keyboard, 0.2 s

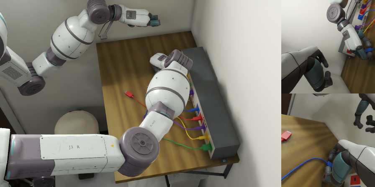R 83 1201 970, 13 98 14, -53 -5 85, 15, tips 24 33 134, 26 83 135, 9 54 93. L 34 1026 1110, 47 72 51, -88 36 30, 5, tips 24 -40 133, 27 -77 135, 9 -54 93. Base. Camera 1205, -1 81 59, 100 1 0

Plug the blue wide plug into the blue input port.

R> f4 w1
